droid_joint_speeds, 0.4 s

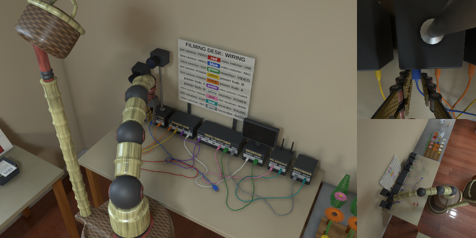R joints -29 60 13 46 0 62 28, 732 396 922, -1 0 -100, 1 -100 0, 19. Torso joints 295. Base. Camera -596 -626 2271, 66 41 -63, 52 -85 -1

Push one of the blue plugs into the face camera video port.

[0.02, 0.12, -0.07, -0.12, 0.00, 0.08, -0.02, 1.00, 0.000, 0.000, 0.000, 0.000]
